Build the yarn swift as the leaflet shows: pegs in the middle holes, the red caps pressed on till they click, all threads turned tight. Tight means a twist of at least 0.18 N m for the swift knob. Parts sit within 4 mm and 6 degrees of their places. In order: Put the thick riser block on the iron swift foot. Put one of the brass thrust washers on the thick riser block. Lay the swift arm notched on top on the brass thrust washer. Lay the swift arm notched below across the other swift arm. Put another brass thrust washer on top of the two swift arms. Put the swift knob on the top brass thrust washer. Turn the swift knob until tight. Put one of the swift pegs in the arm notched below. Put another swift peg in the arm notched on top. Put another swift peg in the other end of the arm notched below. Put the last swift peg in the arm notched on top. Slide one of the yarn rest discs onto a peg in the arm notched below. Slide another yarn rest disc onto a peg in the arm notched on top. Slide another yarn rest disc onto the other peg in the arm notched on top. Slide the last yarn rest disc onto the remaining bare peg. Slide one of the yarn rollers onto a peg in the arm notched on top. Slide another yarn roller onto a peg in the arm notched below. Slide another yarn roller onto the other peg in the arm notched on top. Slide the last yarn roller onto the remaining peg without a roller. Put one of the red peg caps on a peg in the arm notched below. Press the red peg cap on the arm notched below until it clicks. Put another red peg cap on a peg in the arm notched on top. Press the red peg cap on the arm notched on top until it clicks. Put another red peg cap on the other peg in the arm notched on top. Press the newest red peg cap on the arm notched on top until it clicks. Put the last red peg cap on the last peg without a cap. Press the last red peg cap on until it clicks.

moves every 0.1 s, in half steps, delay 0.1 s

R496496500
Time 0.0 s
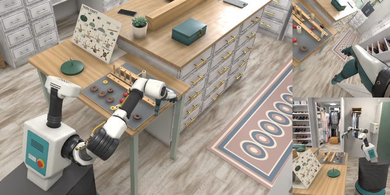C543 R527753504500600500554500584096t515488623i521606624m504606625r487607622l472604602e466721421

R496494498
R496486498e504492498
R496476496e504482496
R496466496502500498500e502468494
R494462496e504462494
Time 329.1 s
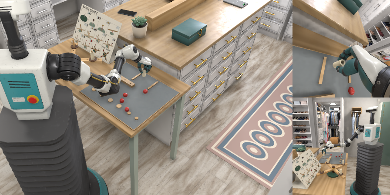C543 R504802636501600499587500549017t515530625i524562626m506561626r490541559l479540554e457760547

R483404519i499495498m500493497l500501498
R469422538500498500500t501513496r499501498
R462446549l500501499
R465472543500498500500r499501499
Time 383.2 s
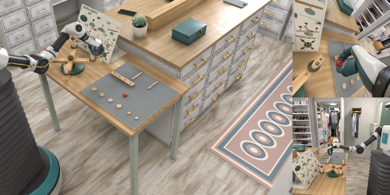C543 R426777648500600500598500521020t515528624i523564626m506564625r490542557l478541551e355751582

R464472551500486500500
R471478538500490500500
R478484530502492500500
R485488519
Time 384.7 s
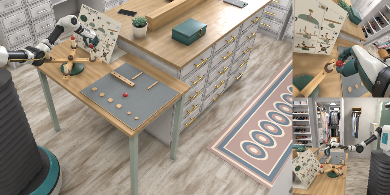C543 R417775662500600500595500532020t515528624i523564626m506564625r490542557l478541551e350745589

R498516500
R498508498
R498504498
R498504498
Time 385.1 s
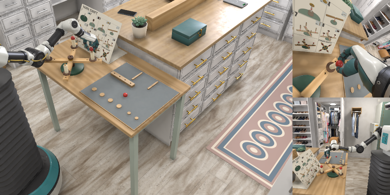C543 R417779662500600500595500532020t514528624i523564626m507564625r490543556l478542551e350746588

R496506498
R496506498
hold
R498498500
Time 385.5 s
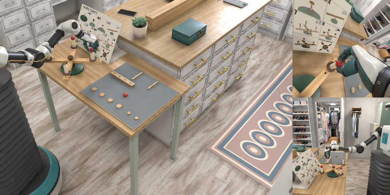C543 R417781662500600500595500532020t514528624i523564626m507564625r490543556l478542551e350747588

hold
hold
hold
R498494498t501509498i499494498m500497499
Rt501500500i500499500m500499500
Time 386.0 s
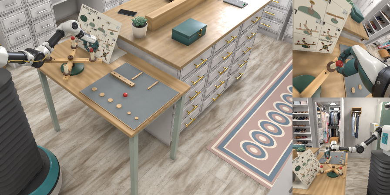C543 R417782662500600500595500532021t514528624i523564626m507564625r490543556l478542551e350747588

R498492498t500498500i500502500m500502500
R496490498t500496500i500504500m500504500
R496478500i500504500m500504500
R498468500
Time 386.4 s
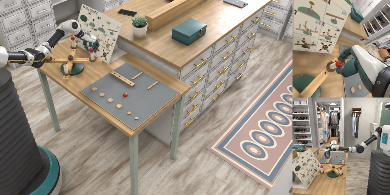C543 R417781662500600500595500532027t514525625i523567626m507567625r490543556l478542551e350747588

R498472500t501500500i500502500r500498504l501498504
Rr500499504l500499503
Rt501501500r500498507l501498506
Rl500499503
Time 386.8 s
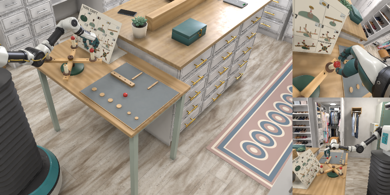C543 R417777662500600500595500532030t515524625i523569626m507569625r490541559l478540554e350746589

Rr500500504l500500503
Rt500506500i500494500m500495500r500500504l500500503
R498498498
R498500498t500506500i500493500m500495500l501499502
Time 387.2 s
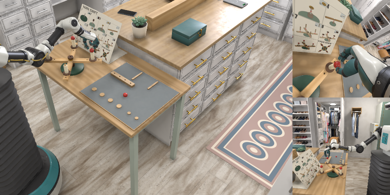C543 R417777662500600500595500532024t515527625i523567626m507566625r490541565l478540558e350745589

Rt500505500i500493500m500495500
R496500498t500505500i500493500m500495500
Rt500505500i500493500m500495500
R496504498t500505500i500493500m500495500
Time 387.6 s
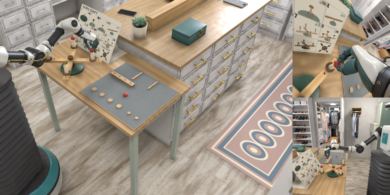C543 R417778662500600500595500532010t515533625i523558626m507560625r490540566l479539560e350746589

R498510500t500505500i500493499m500495500
R498518498t500506500m499500500
R496524498t500507499
R496528496t500509497i499496499m499496499r500500499
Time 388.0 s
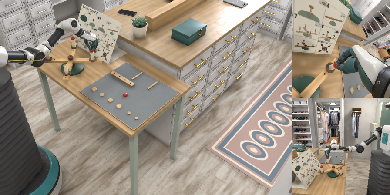C543 R417778663501600501595499532003t515537625i524552626m506558626r490540566l479539560e350746588

R496528496t501509496i499495498m500494498r500500498l500500499
R496528496t501508497r500500497l500501498
hold
hold
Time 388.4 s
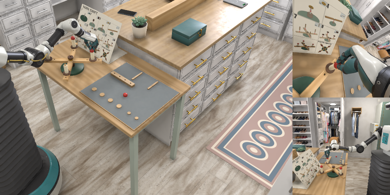C543 R418778663501600502595498532003t514537625i524552626m506558625r490540564l478539558e350746588

R494502496
R495480492t501503499i500502500m500500499
R514464477498498502500t501491500i501513501m500509500r500500501l500500501
R535460453500496500500t500480501i502521501m500518501r500500502
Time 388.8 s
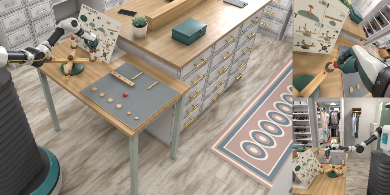C543 R418777662500600500595500533000t515540624i524552625m506556624r490540564l478540558e350746588

R551482430500496500500t500481501i501520501
R558508419500494500500i499512499m500509500l501500501
R564522417500494500500m500503500r500500501
R564526419500494500500
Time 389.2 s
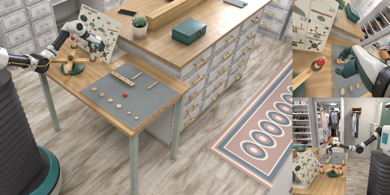C543 R429775648500600500593500536038t515520625i525573626m506573625r490540565l479540559e357751581

R564528419500494500500l500499501
R562526421500494498500
R562524419500494498500
R562524419500496500500
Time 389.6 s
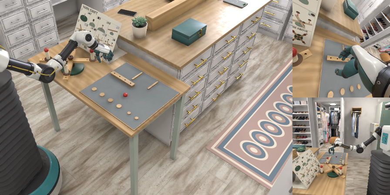C543 R443782632500600500592500540039t515519625i524574625m506574625r490540566l479539560e367756567

R564526417500496500500
R562526419500494500500
R562526417500494500500
R564526419500494500500
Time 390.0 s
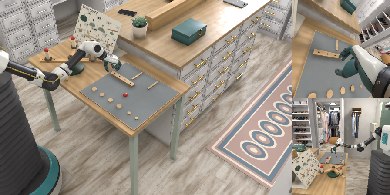C543 R457788615500600500590500544039t515519625i524574625m506574625r490540566l479539560e376757552

R564526419500494498500
R562526419500494498500
R555526428
R546530438500496500500
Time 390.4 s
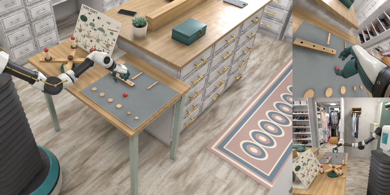C543 R470794598500600500588500547039t515519625i524574625m506574625r490540566l479539560e384753539

R525530464
R509528485
R498518498
hold
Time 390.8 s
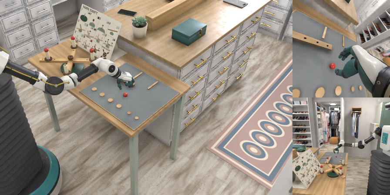C543 R476801592499600500587501549039t515519625i524574625m506574625r490540566l479539560e387751536

hold
hold
hold
R496518500
R496540498
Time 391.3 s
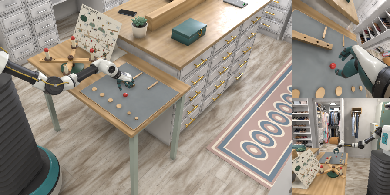C543 R476802592500600500587500549039t515519625i524574625m506574625r490540566l479539560e386751537

R496554498
R498552498502500498500
R498544500
R498528500
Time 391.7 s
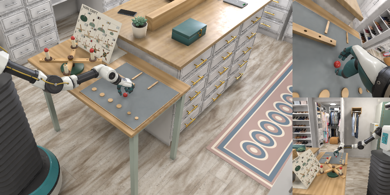C543 R475813592500600500587500549039t515519625i524574625m506574625r490540566l479539560e385752541

R496512500
hold
hold
Rt500506500i500495500m500495500
hold
